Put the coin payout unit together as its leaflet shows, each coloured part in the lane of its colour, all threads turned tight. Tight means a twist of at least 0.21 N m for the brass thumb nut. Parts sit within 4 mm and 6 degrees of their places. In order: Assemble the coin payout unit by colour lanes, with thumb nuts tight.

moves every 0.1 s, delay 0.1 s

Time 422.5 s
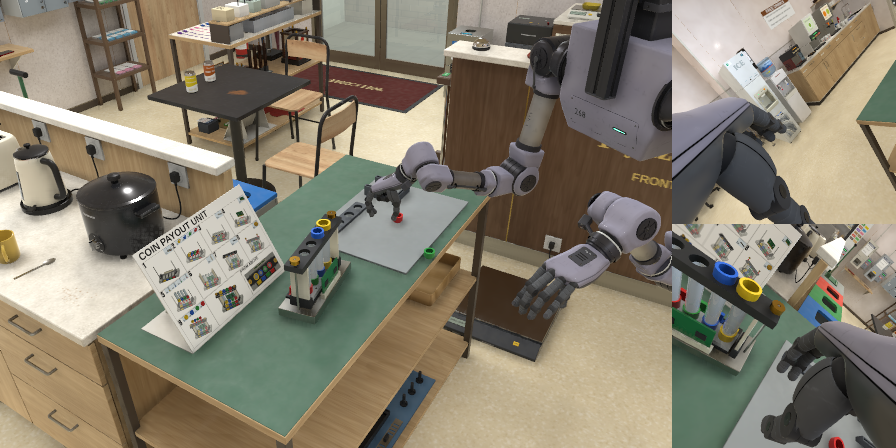C532 R526721623500600500412500548050t514514624i523579625m505579625r489540566l473538560e623697633 L591680472468594490585533541096t515512623i526395624m505394625r484394622l460398603e682696513

R550517521500503500500
R551519521500503500500
R550520520500503500500
R545526519500503499500
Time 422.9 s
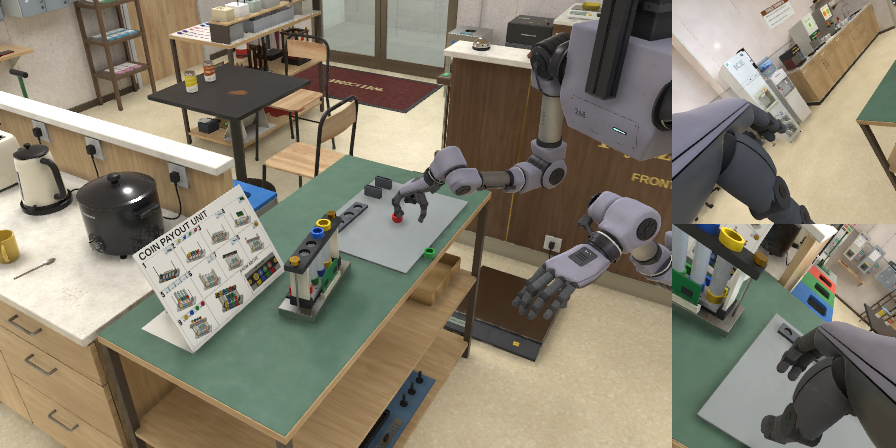C532 R549729633499600500415499552050t514514624i523579625m505579625r489540566l473538560e645697642 L591680472468594490585533541096t515512623i526395624m505394625r484394622l460398603e682696513

R539535516500503499500
R527540511500502500500
R516540506
R507533503
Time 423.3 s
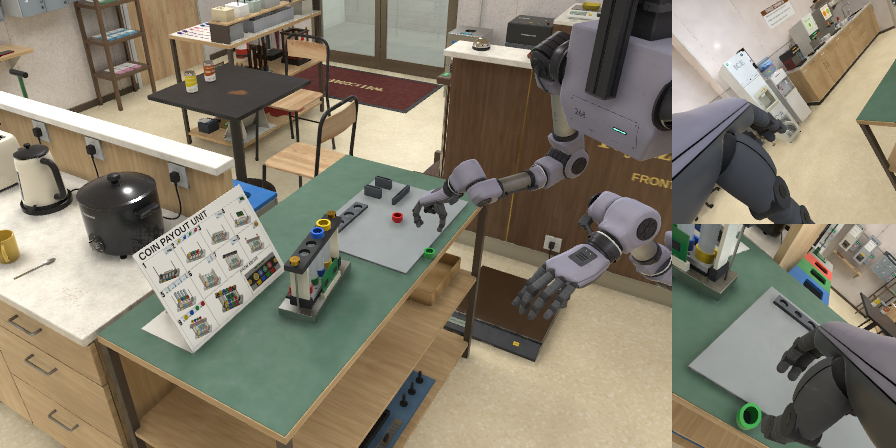C532 R564743639500600500416500555050t514514624i523579625m505579625r489540566l473538560e662692648 L591680472468594490585533541096t515512623i526395624m505394625r484394622l460398603e682696513

R502522501
R501512500
hold
hold
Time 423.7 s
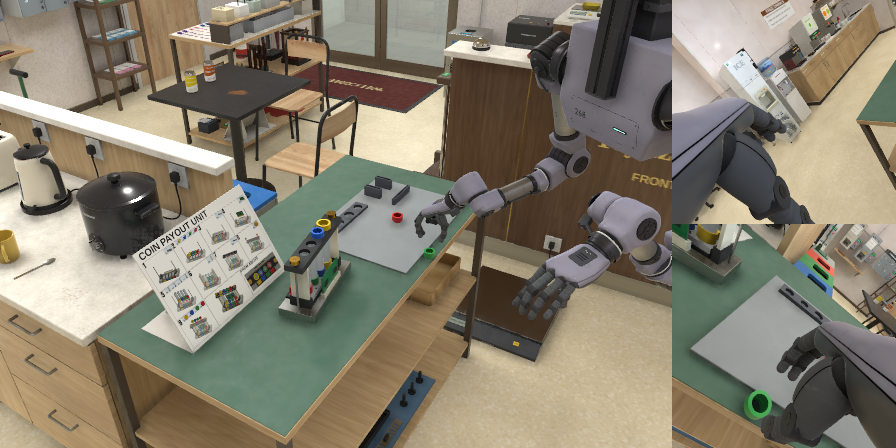C532 R565751639500600500416500555050t514514624i523579625m505579625r489540566l473538560e664692648 L591680472468594489585533541096t515512623i526395624m505394625r484394622l460398603e682696514

hold
R499508501500501500500
R499517501
R499523500
R500524500
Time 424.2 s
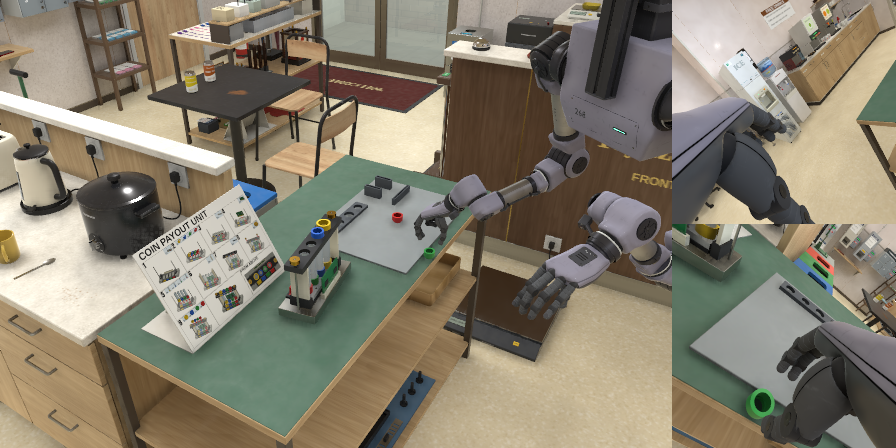C532 R565755640500600500417500556050t514514624i523579625m505579625r489540566l473538560e663692648 L591680472468594489585533541096t515512623i526395624m505394625r484394622l460398603e682696514

R500522500
R500517500
R500512500
R500508500
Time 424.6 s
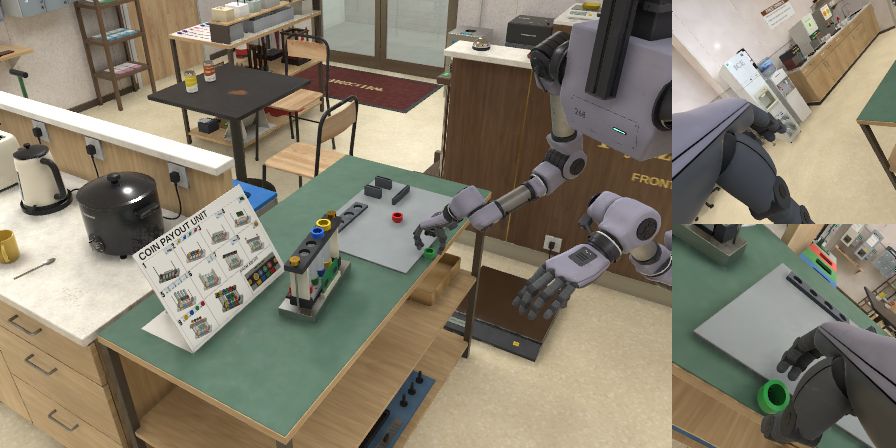C532 R564763640500600500417500556050t514514624i523579625m505579625r489540566l473538560e661693648 L591680472468594489585533541096t515512623i526395624m505394625r484394622l460398603e682696514

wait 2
R500500500
hold
Rt501502500i500499500m500498500
Rt501505500i500495500m500495500
Rt500509500i499492500m500492500
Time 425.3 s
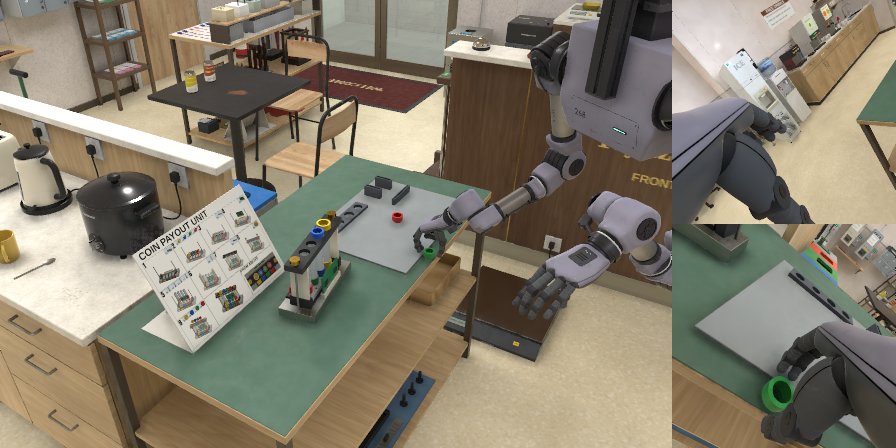C532 R564765639500600500417500556050t515514624i523579625m505579625r489540566l473538560e661693647 L591680472468594489585533541096t515512623i526395624m505394625r484394622l460398603e682696514

Rt500510500i499490500m500490500
Rt500510500i499490500m500490500
Rt500502500i500499500m500498500
Rt501507498i500498499m500498498r500500498l500500498
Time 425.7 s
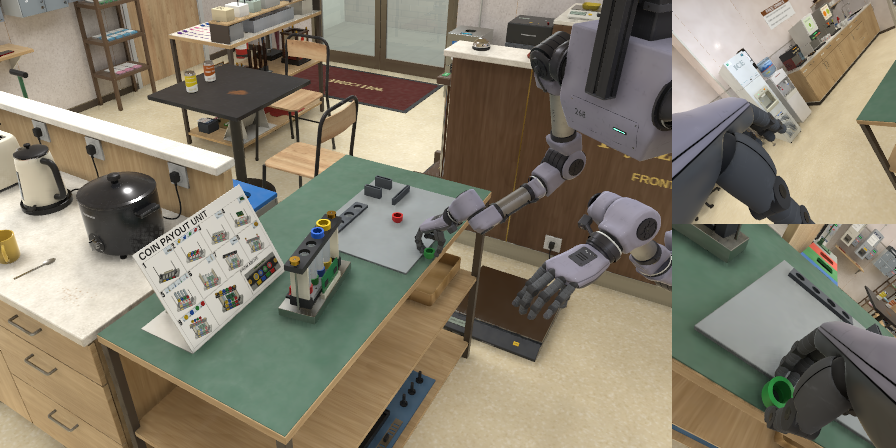C532 R564765639500600500417500556030t515524624i522569625m505569626r489540566l473538560e661693647 L591680472468594489585533541096t515512623i526395624m505394625r484394622l460398603e682696514

Rt501513496i500496498m500496497r500500497
R500498500t501512497i500495499m500495498r500500497l500500497
R500487500t501512498i499493499m500493499r500500497
R499473499m500493498r500500497l500500498
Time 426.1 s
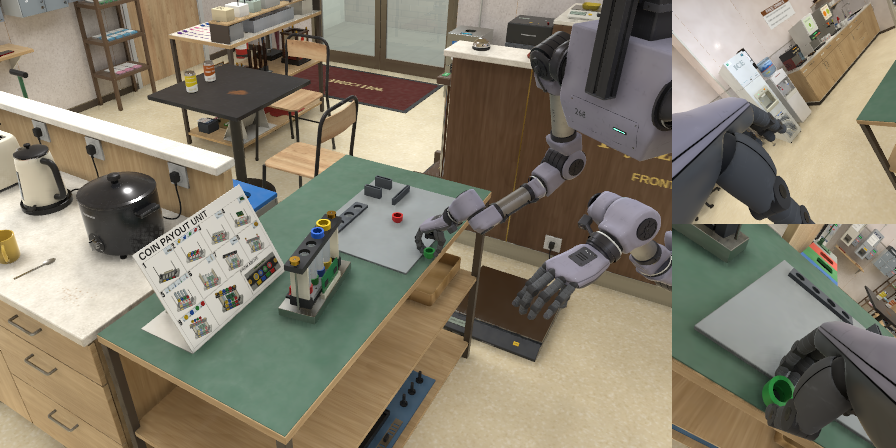C532 R564765639500600500417500556029t515526624i523570625m505569625r489540563l473538557e661693647 L591680472468594489585533541096t515512623i526395624m505394625r484394622l460398603e682696513

R495459497500499499500m500492498r500500497l500500498
R490452495500498499500t501512497m500493498r500500497l500500498
R481450491500496500500
R473452487500494500500t501513497r500501497l500501498
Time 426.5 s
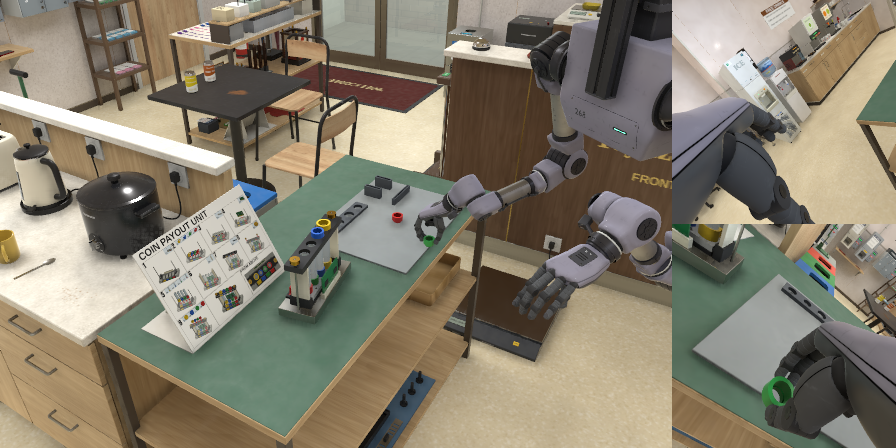C532 R563750638500600499416500555029t515525624i522569625m505568625r489540560l473538555e662693648 L591680472468594489585533541096t515512623i526395624m505394625r484394622l460398603e682696513

R464461482500492500500
R457467478500490500500
R454475476501489499500r500501499l500501498
R453479476501489499500
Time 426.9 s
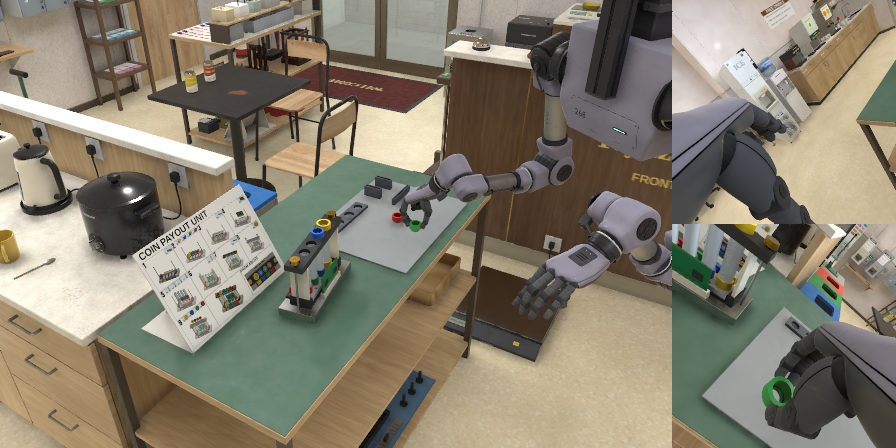C532 R551735633500600499412500547029t515525624i522569625m505568625r488541557l473539553e649696643 L591680472468594489585533541096t515512623i526395624m505394625r484394622l460398603e682696514

R452481475500489500500
R451481475499489501500
R452481475499489501500
R451481475500489500500
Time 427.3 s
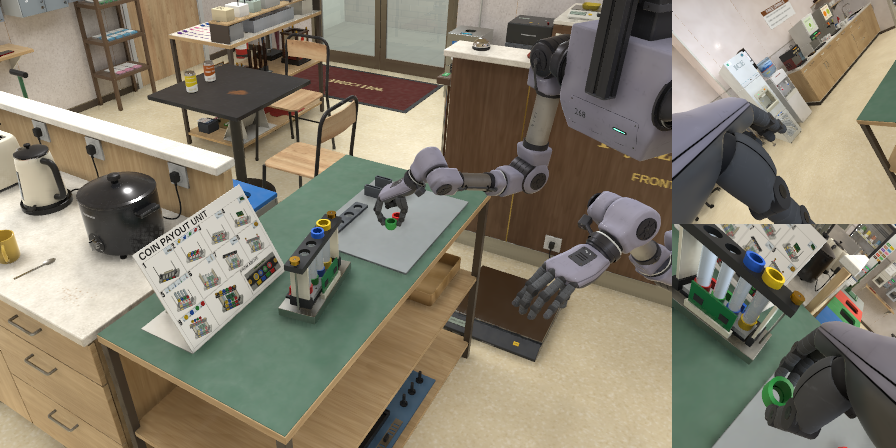C532 R532726623501600500405501533029t515525624i522569625m505568625r488542556l472540551e629698636 L591680472468594489585534541096t515512623i526395624m505394625r484394622l460398603e682696514

R451481475500489500500
R451481475500489501500
R451481476500489501500
R451481475500489500500
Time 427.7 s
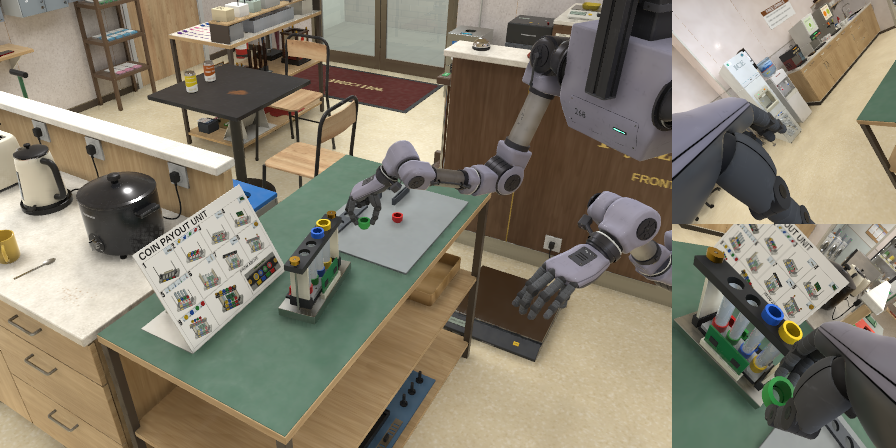C532 R509718612501600500401501515029t515525624i522569625m505568625r488542556l472540551e608693628 L591680472468594489585534541096t515512623i526395624m505394625r484394622l460398603e682696514

R453481476499489500500
R452482475499489501500
R451486475500489501500
R455492477500489501500
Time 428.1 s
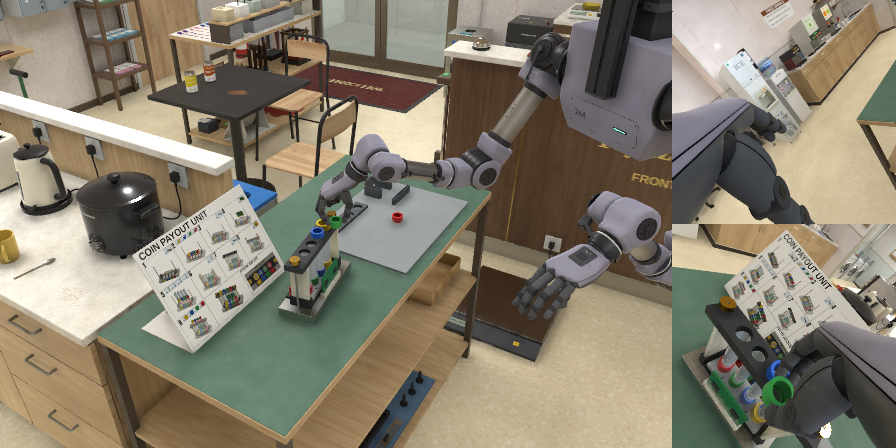C532 R489710601501600500400501499029t515525624i522569625m505568625r488542556l472540551e589683621 L591680472468594489585534541096t515512623i526395624m505394625r484394622l460398603e682696514

R467508483500492501500
R480522490499495501500
R493526495
R498519499
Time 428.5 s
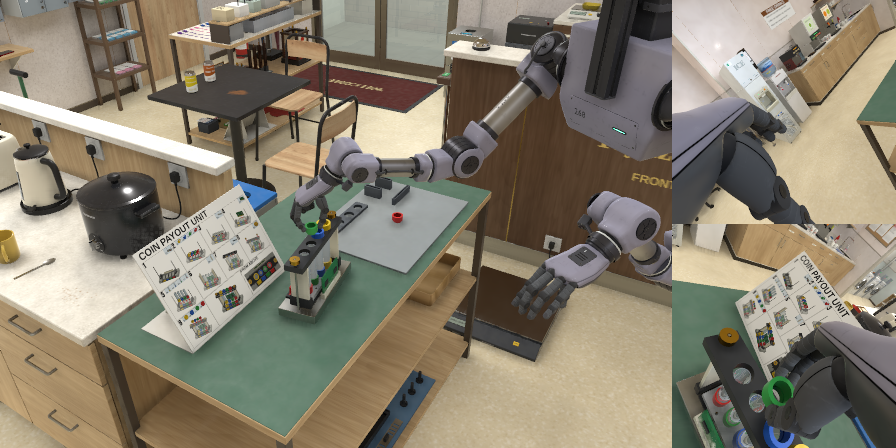C532 R475712594501600500401501487029t515525624i522569625m505568625r488542556l472540551e577672615 L591680472468594489585534541096t515512623i526395624m505394625r484394622l460398603e682696514

R500510500
hold
hold
hold
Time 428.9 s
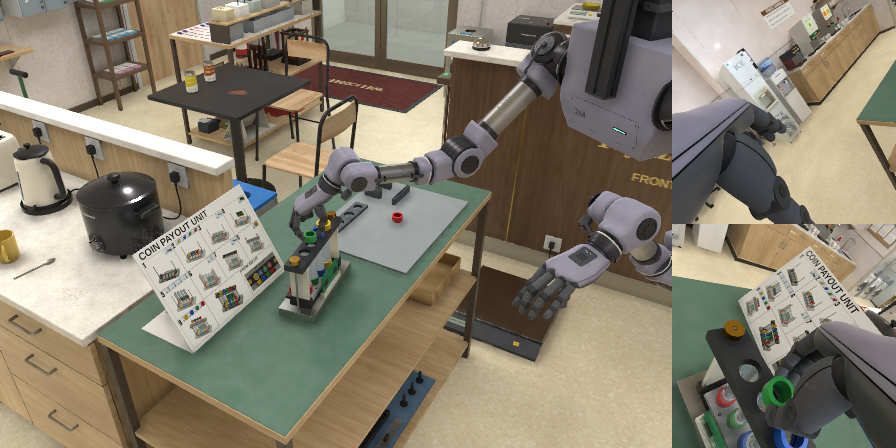C532 R474717594501600499401501487029t515525624i522569625m505568625r488542556l472540551e577672615 L591680472468594489585533541096t515512623i526395624m505394625r484394622l460398603e682696514

R500501500
R501503500500500501500
R501504500499500501500
R502505500
R500504501
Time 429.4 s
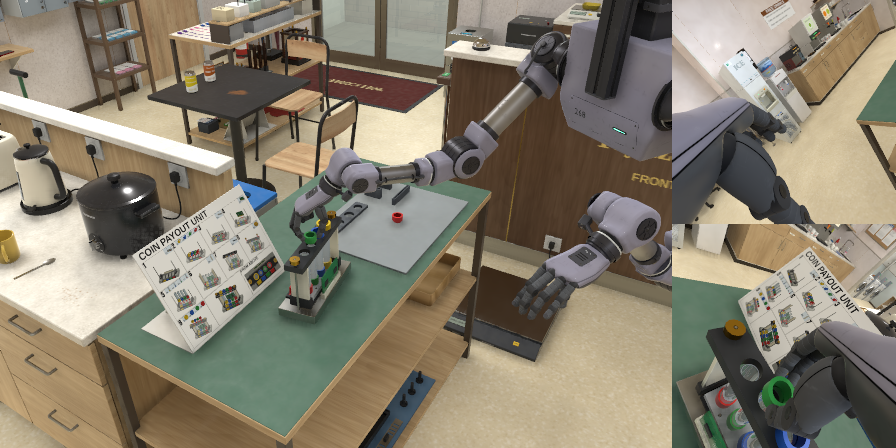C532 R474718594500600499401500487029t515525624i522569625m505568625r488542556l472540551e578673615 L591680472468594489585533541096t515512623i526395624m505394625r484394622l460398603e682696514

R500503500
hold
R500501500
R500502500
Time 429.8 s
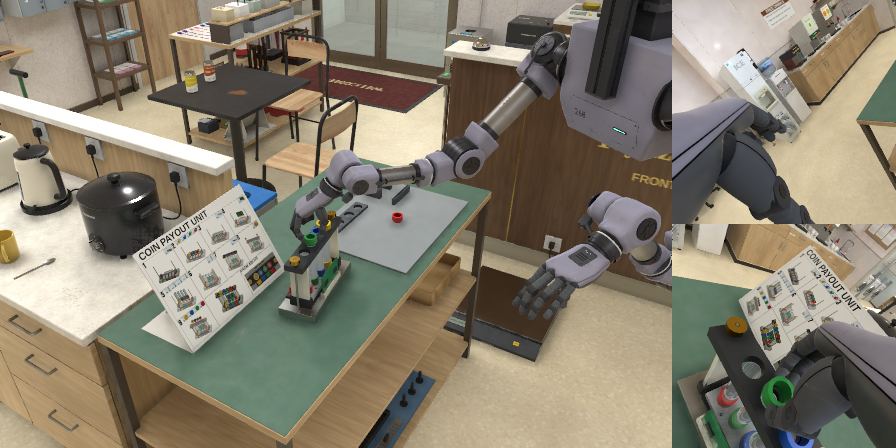C532 R474719594500600498401499487029t515525624i522569625m505568625r488542556l472540551e578673616 L591680472468594489585533541096t515512623i526395624m505394625r484394622l460398603e682696513

R500504500
R500504500
R500504500
R500504500
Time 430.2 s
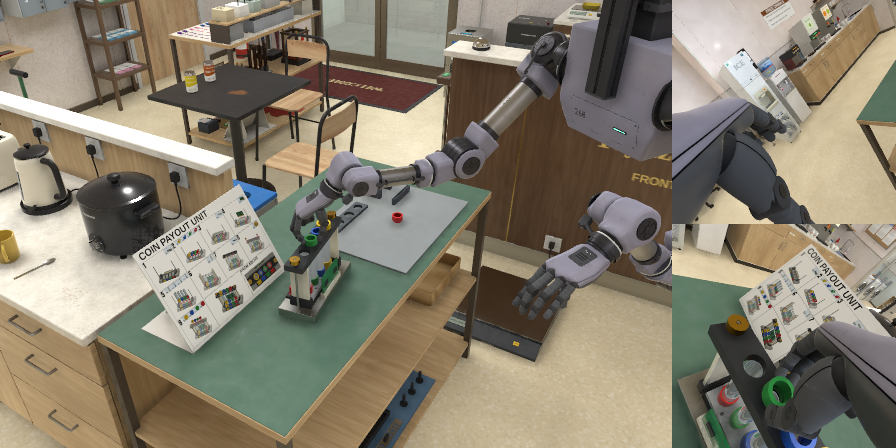C532 R474720594500600498401499487029t515525624i522569625m505568625r488542556l472540551e578673615 L591680472468594489585533541096t515512623i526395624m505394625r484394622l460398603e682696513

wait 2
Rt500510498i500495499m500495499r500501500l500501500
Rt500503500i500498500m500498500l500501500
Rt500499500i500501500m500501500r500499500l500499500
Rr500499500l500499500
Ri500501500m500501500
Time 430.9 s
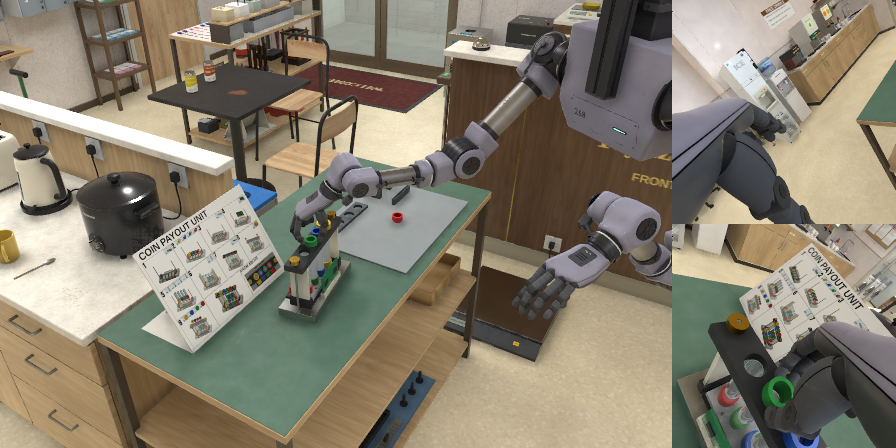C532 R474721594500600498401499487031t515524624i522569625m505569626r488543556l472540551e578673615 L591680472468594489585533541096t515512623i526395624m505394625r484394622l460398603e682696514

R500500500t500499500i500501500m500501500
Rt500497500i500503500m500503500
Rt500493500i501506500m500507500r500499503l500499502
Rt500491500i501509500m500509500r500499505l500499504
Rm500507500r500498506l500498505
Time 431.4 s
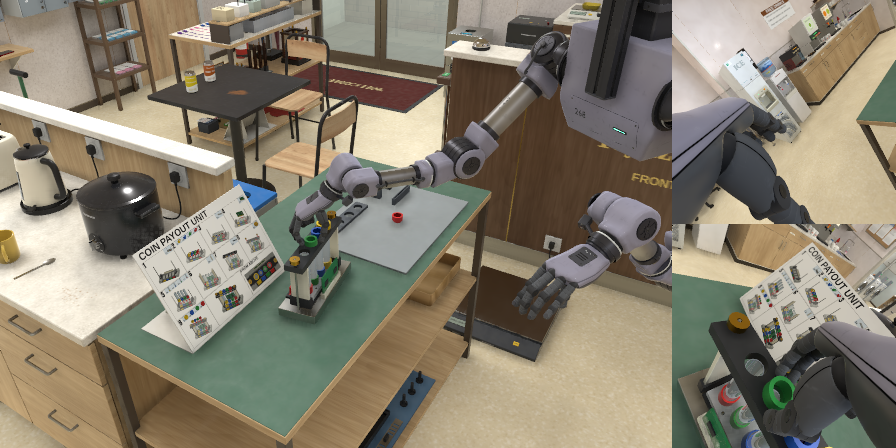C532 R474721594500600498401499487042t515519624i523575625m505575626r488541558l473539552e578673615 L591680472468594489585533541096t515512623i526395624m505394625r484394622l460398603e682696514

Rr500499506l500499505
Rr500500505l500500504
hold
hold
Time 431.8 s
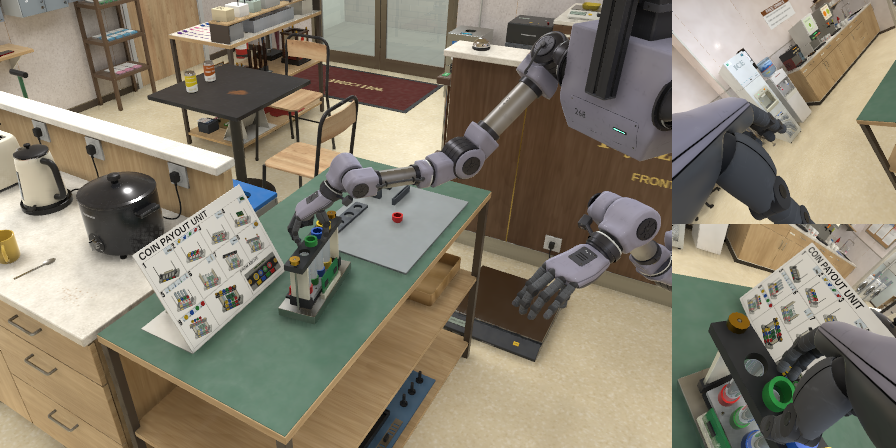C532 R474721594500600498401499487052t515514624i523580625m505580626r489540565l473537558e578673615 L591680472468594489585533541096t515512623i526395624m505394625r484394622l460398603e682696514

Rl500500501
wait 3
R500498500
R500486500
R500475500500502500500
R500477500501508500500
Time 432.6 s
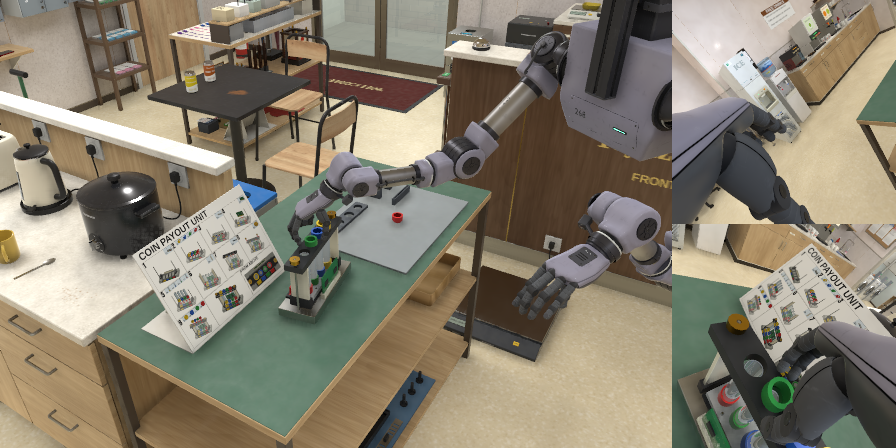C532 R474720594500600498401499487052t515513624i524580625m505580626r489540566l473538559e578673615 L591680472468594489585533541096t515512623i526395624m505394625r484394622l460398603e682696514

R500487499501515500500
R501494499501519499500
R500496500500519499500
R499496500501519500500
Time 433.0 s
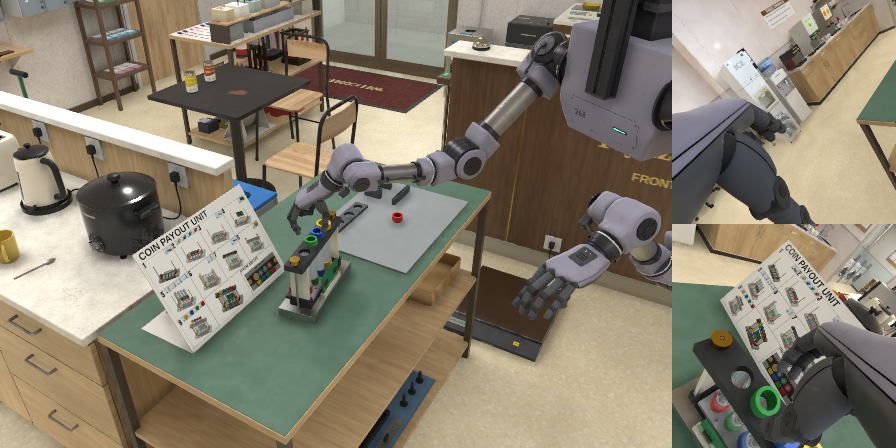C532 R474712594500600499400500505052t515513624i524580625m505580626r489540566l473538559e578672612 L591680472468594489585533541096t515512623i526395624m505394625r484394622l460398603e682696514

R500496500501519500500
R501497499501517500500
R500498500501513500500
R500499500501507499500
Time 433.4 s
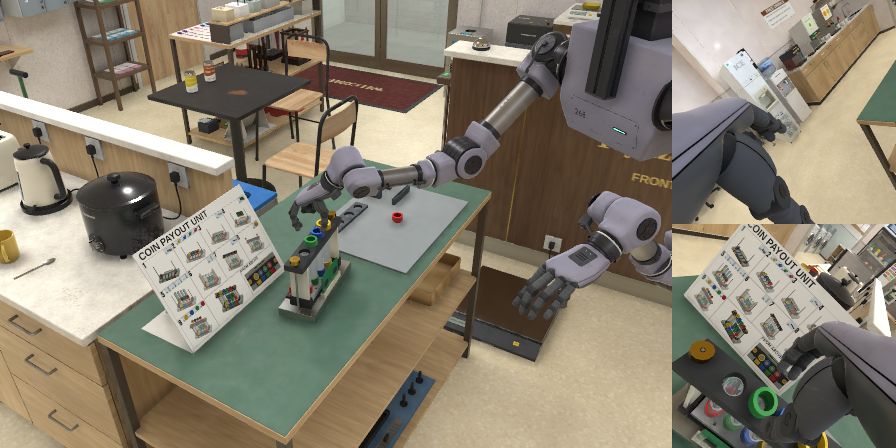C532 R474711594500600500405500531052t515513624i524580625m505580626r489540566l473538559e577669608 L591680472468594489585533541096t515512623i526395624m505394625r484394622l460398603e682696514

hold
R500499500500500500500
R500500500
B499500499
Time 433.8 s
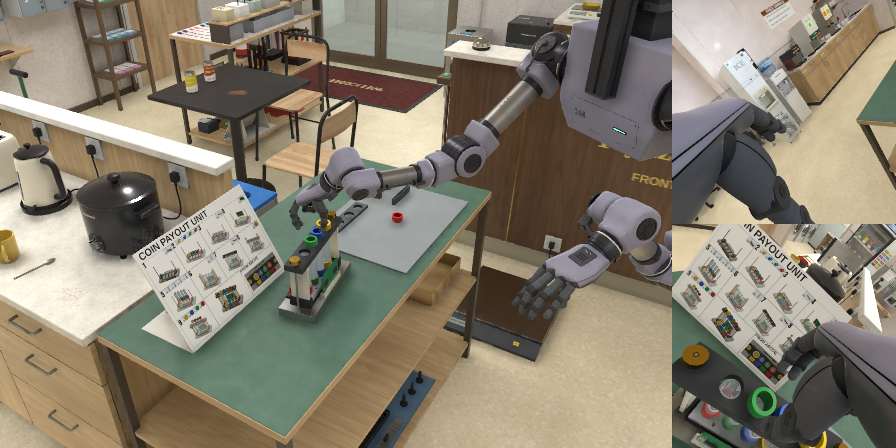C532 R474710594500600500407500537052t515513624i524580625m505580626r489540566l473538559e576668607 L591680472468594489585533541096t515512623i526395624m505394625r484394622l460398603e682696514

B492497494
B479491484
B465485473
B453481463
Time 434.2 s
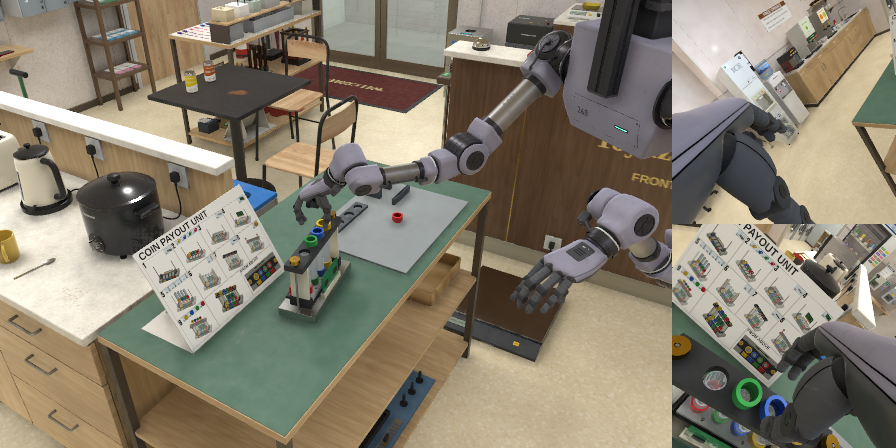C532 R478710603500600500408500539052t515513624i524580625m505580626r489540566l473538559e579668611 L591680478468594490586534539096t515512623i526395624m505394625r484394622l460398603e683696516

B446479458
B444478457
B449479460
B458483466
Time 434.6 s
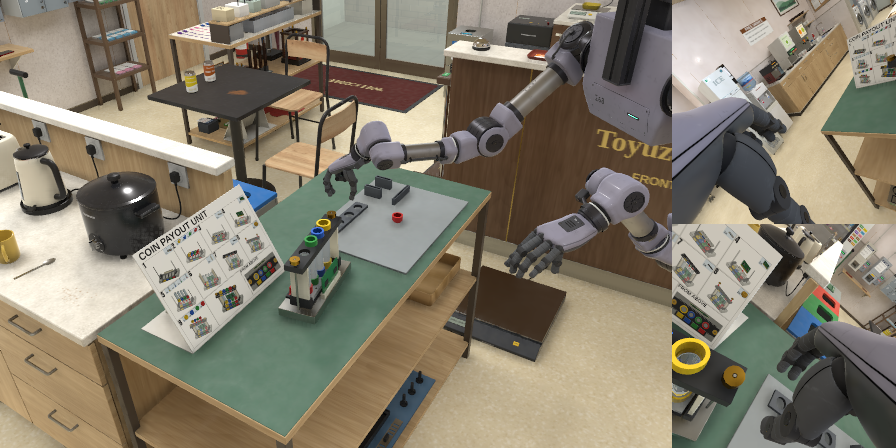C532 R499711642500600500413500550052t515513624i524580625m505580626r489540566l473538559e598668637 L596680505467594494590533529096t515512623i526395624m505394625r484394622l460398603e691696531

B469488475
B485494488
hold
hold
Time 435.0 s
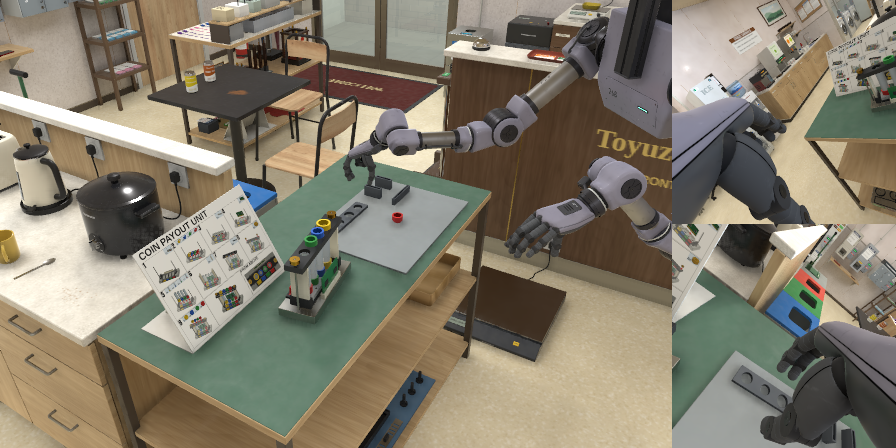C532 R511711661500600500417500555052t515513624i524580625m505580626r489540566l473538559e612668653 L599680518467594496591533523096t515512623i526395624m505394625r484394622l460398603e697696540

hold
hold
hold
hold
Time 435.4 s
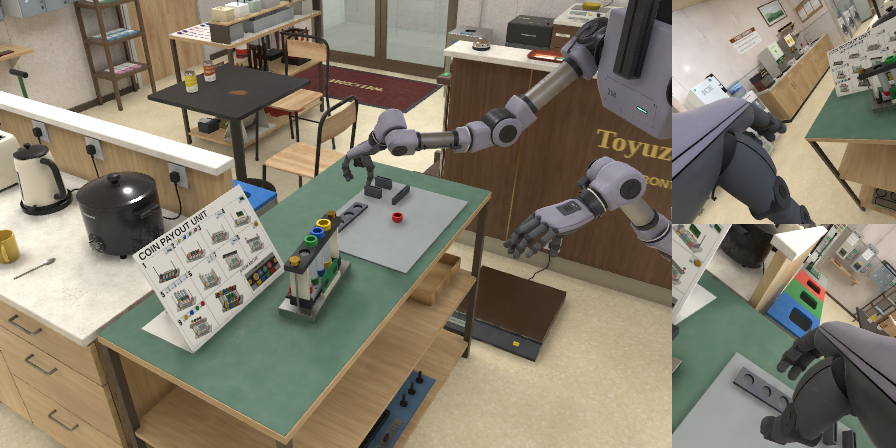C532 R510711660500600500416500555052t515513624i524580625m505580626r489540566l473538559e612668652 L599680517466594496591533523096t515512623i526395624m505394625r484394622l460398603e696696539

R509505508
R520511518
R531519528
R536521533
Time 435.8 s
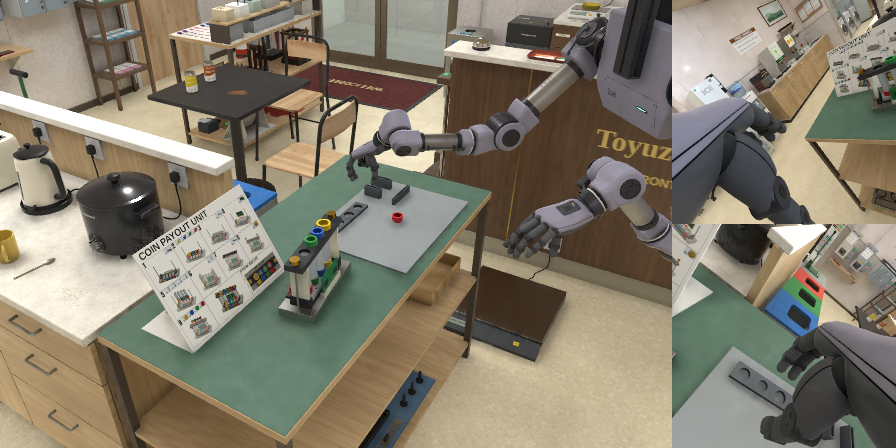C532 R513712663500600500417500555052t515513624i524580625m505580626r489540566l473538559e615672654 L599680517466594496591533523096t515512623i526395624m505394625r484394622l460398603e696696539

R538522535
R540523538
R539525536
R537528534
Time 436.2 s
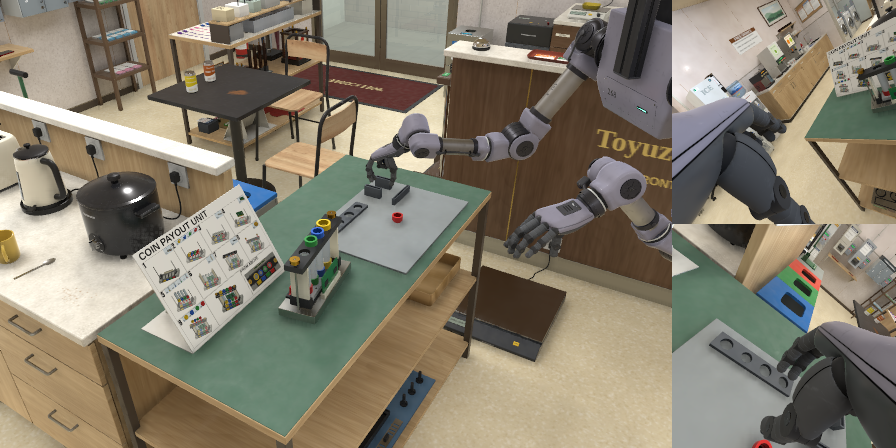C532 R531722679500600500416500555052t515513624i524580625m505580626r489540566l473538559e630685666 L599680517467594496591533523096t515512623i526395624m505394625r484394622l460398603e696696539

R532536529
R525543523499501500500
R516544514
R508539507
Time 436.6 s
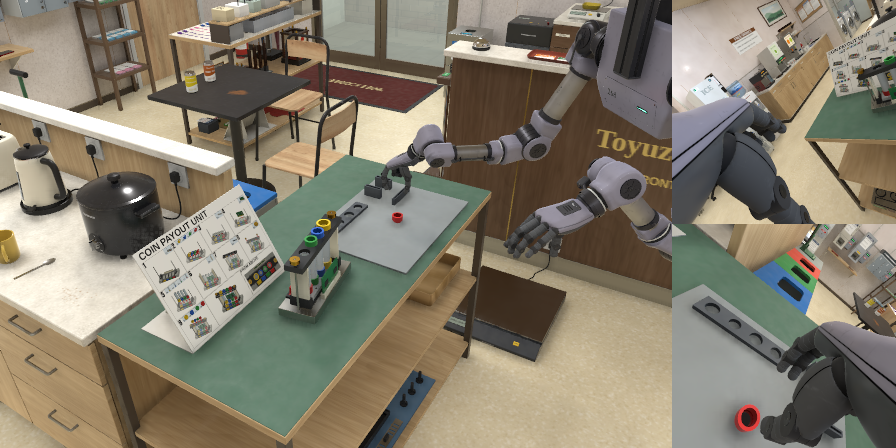C532 R543738690500600500417500555052t515513624i524580625m505580626r489540566l473538559e644691677 L599680517467594496591533523096t515512623i526395624m505394625r484394622l460398603e696696539

R502528502
R501518500
R500508500
R500503500
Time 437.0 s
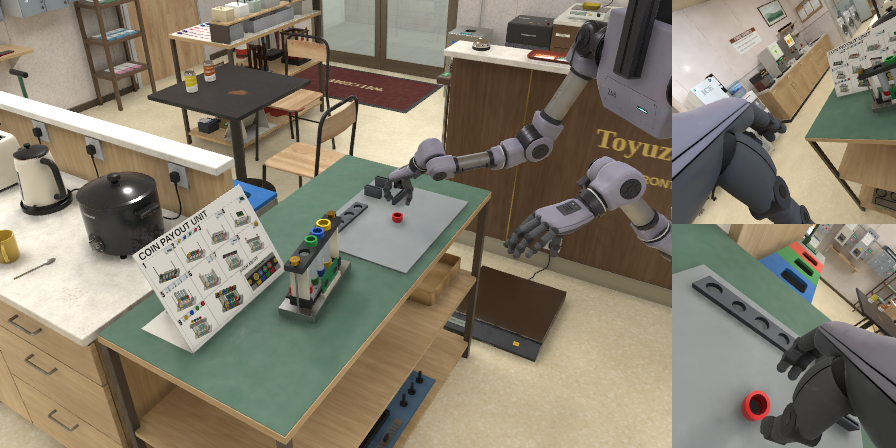C532 R544748691500600500417500556052t515513624i524580625m505580626r489540566l473538559e646692677 L599680517466594496591533523096t515512623i526395624m505394625r484394622l460398603e696696539

hold
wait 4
R499500499
hold
hold
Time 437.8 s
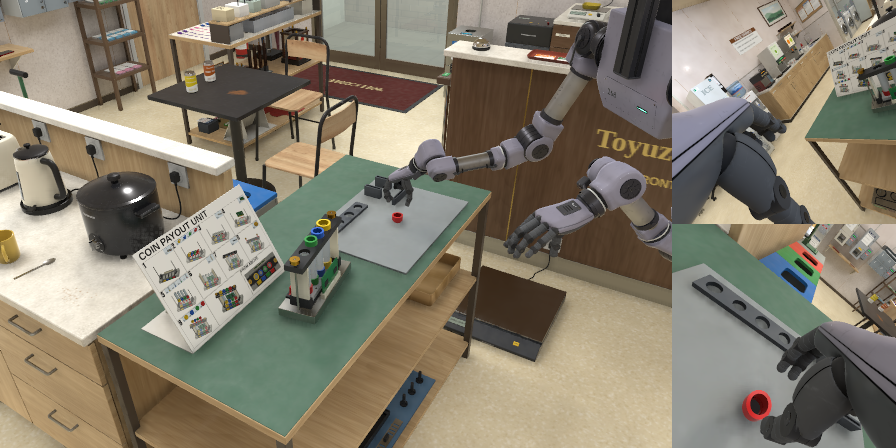C532 R544749691500600500417500556052t515513624i524580625m505580626r489540566l473538559e646692677 L599680517466594496591533523096t515512623i526395624m505394625r484394622l460398603e696696539

hold
R500508500
R500517500
R501524500
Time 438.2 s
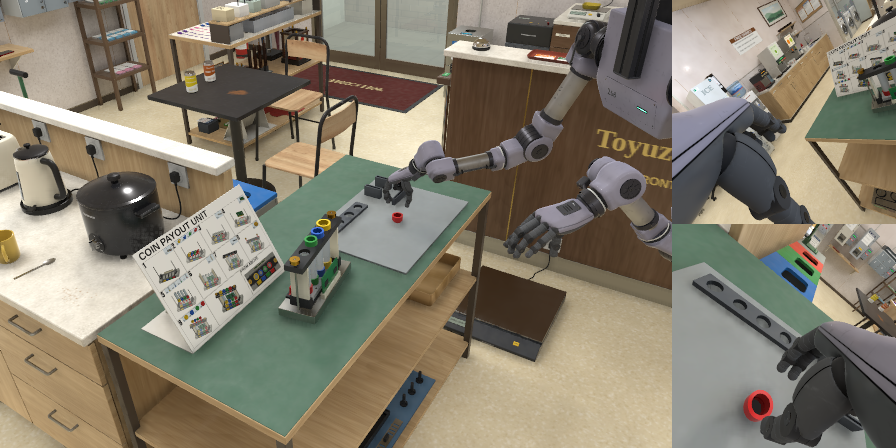C532 R544750691500600500417500556052t515513624i524580625m505580626r489540566l473538559e646692677 L599680517466594496591533523096t515512623i526395624m505394625r484394622l460398603e696696539

R501525500501500500500
R500523500
R500519500
R500513501
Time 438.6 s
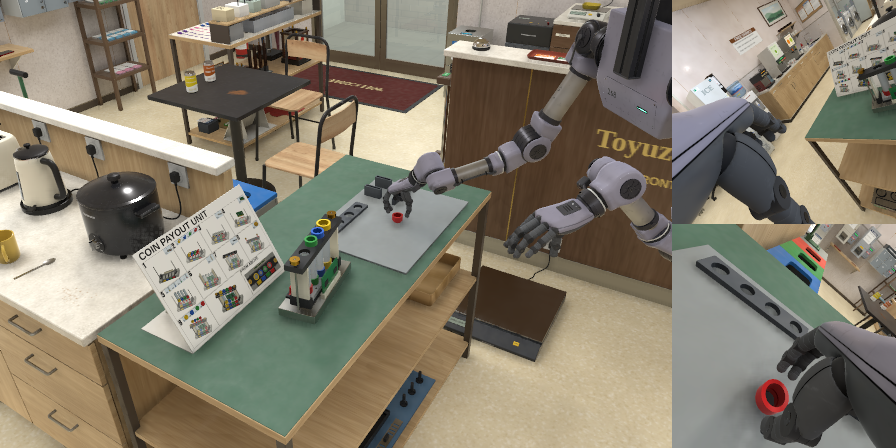C532 R544760691500600501417500555052t515513624i524580625m505580626r489540566l473538559e644691675 L599680517466594496591533523096t515512623i526395624m505394625r484394622l460398603e696696539

R500508501
hold
hold
hold
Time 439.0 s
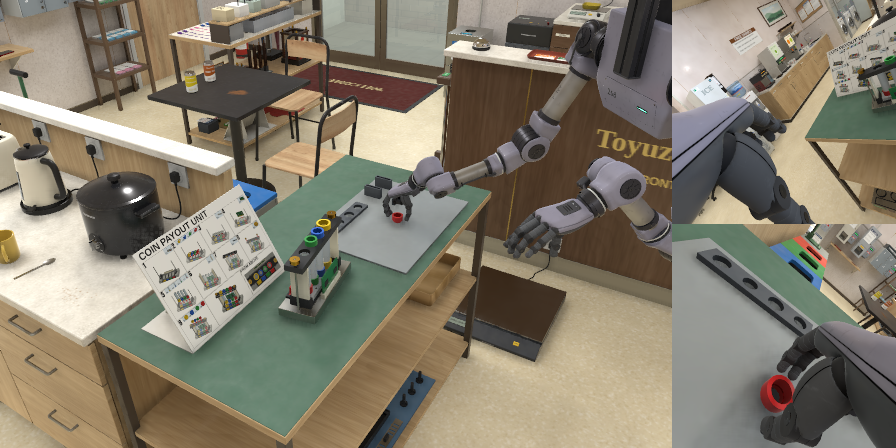C532 R544763691500600501417500556052t515513624i524580625m505580626r489540566l473538559e642691674 L599680517466594496591533523096t515512623i526395624m505394625r484394622l460398603e696696539

Rt500504500i500497500m500496500
Rt500507500i499493500m500493500
Rt500510500i499490500m500490500
Rt500511500i499489500m500489500
Ri500495500m500494500
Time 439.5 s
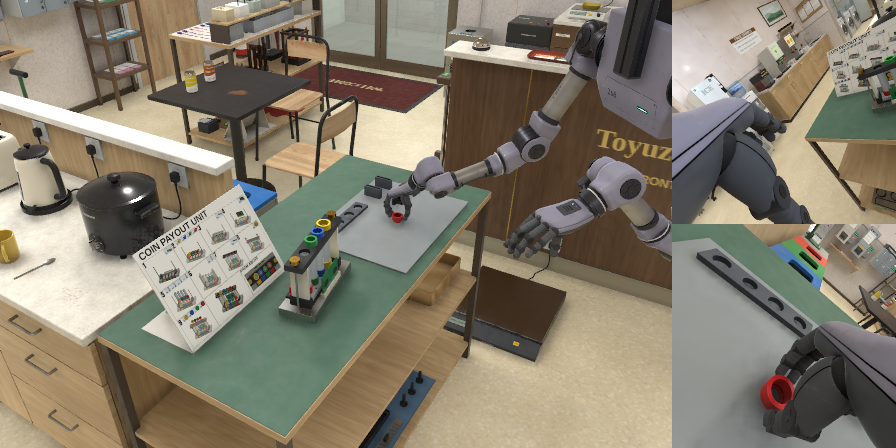C532 R544763691500600501417500556035t515521624i523572625m505572626r489540566l473538559e642691674 L599680517466594496591533523096t515512623i526395624m505394625r484394622l460398603e696696539

Rt501500500i500499500m500499500
Rt501505498i500497499m500498498r500500499l500500499
Rt501511497i500494498m500495497r500500497l500500497
Rt501514497i499493498m500494498
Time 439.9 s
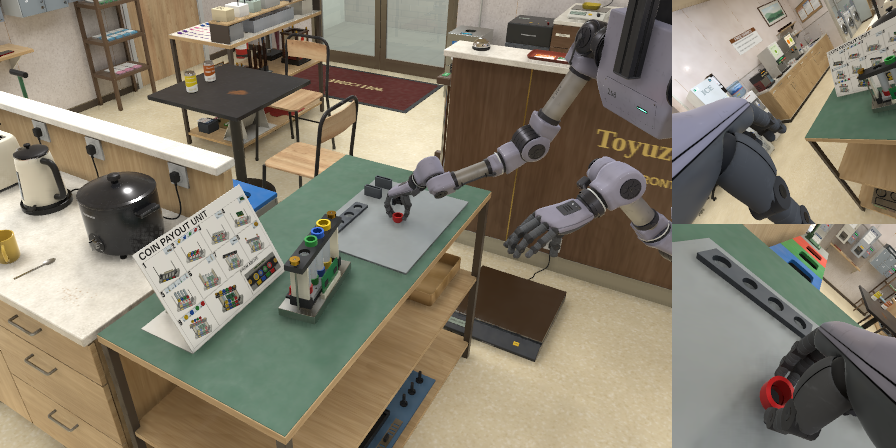C532 R544763691500600501417500556032t515522624i523570625m505569625r489540565l473538559e642691674 L599680517466594496591533523096t515512623i526395624m505394625r484394622l460398603e696696539

Rr500500497l500500498
R500494500t501514497i499493499m500494499r500500497l500500498
R500483500m500494498l500500498
R499470500r500500497l500500498
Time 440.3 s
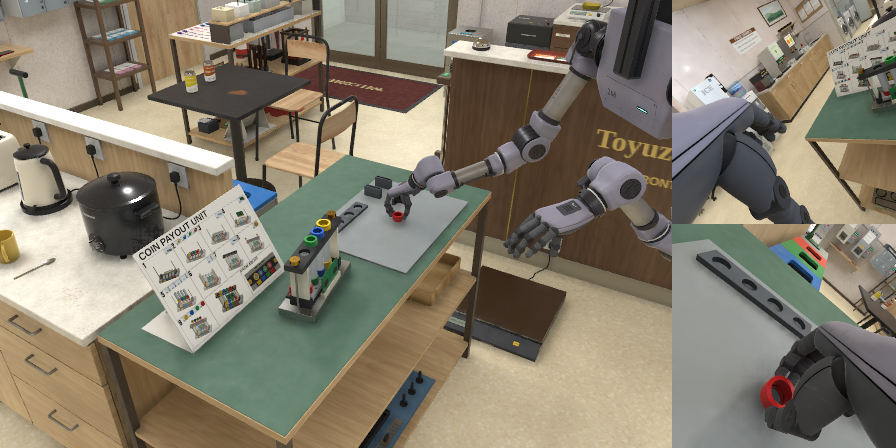C532 R544763691500600501417500556031t515523624i523570625m505568625r489540562l473538556e643691674 L599680517466594496591533523096t515512623i526395624m505394625r484394622l460398603e696696539

R497459499
R495453499500501500500i499492498r500501497l500501498
R493450498500502500500
R490449498500503499500
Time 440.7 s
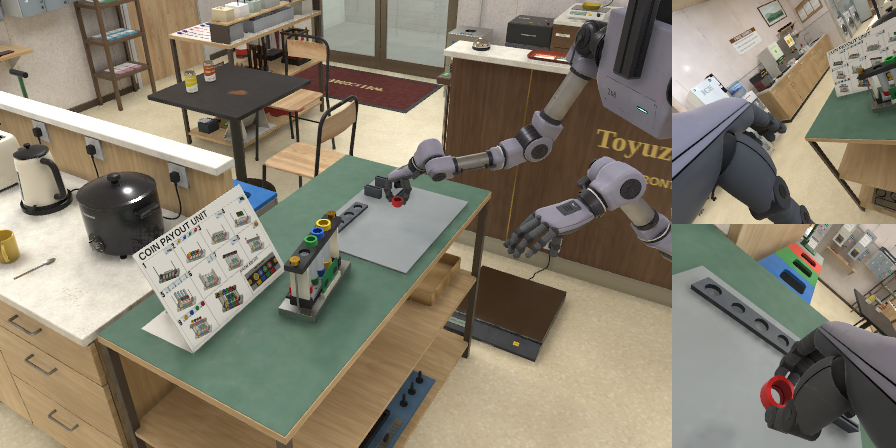C532 R543748691500600501417499556031t514523624i523570625m505568625r488541558l473538554e645692676 L599680517466594496591533523096t515512623i526395624m505394625r484394622l460398603e696696539

R487450497499504499500r500501499l500501498
R484450496500504500500
R482450496500505500500
R481453495500506499500
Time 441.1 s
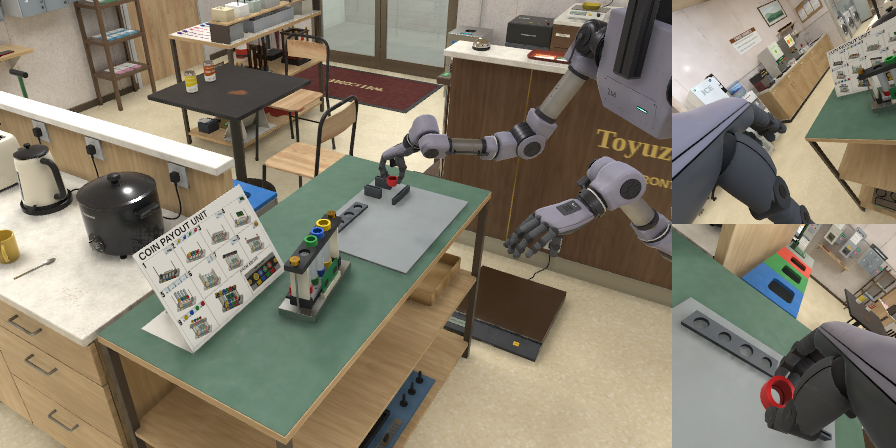C532 R538727690500600500420499560031t514523624i522569625m505568625r488542557l472539551e640689676 L599680517466594496591533523096t515512623i526395624m505394625r484394622l460398603e696696539

R479454495500506499500
R480459495500506500500
R481465495500505500500
R487477496500504500500
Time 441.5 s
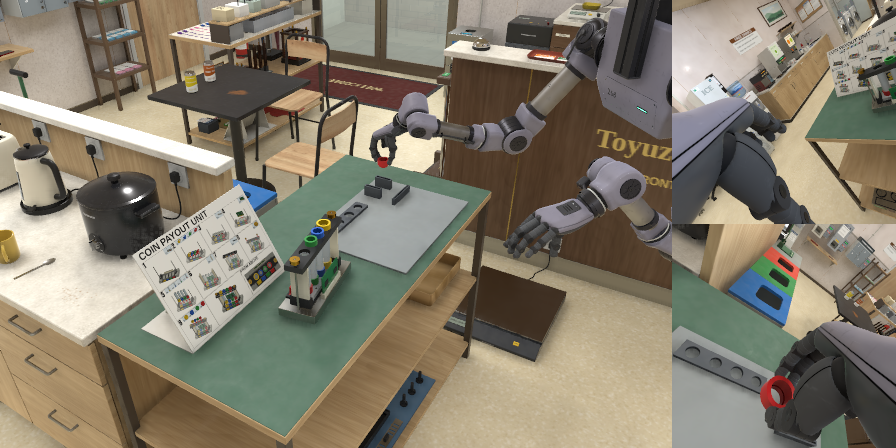C532 R529706688500600500426500567031t514523624i522569625m505568625r488542556l472540551e628683672 L599680517466594496591534523096t515512623i526395624m505394625r484394622l460398603e696696539

R494489498
hold
hold
hold
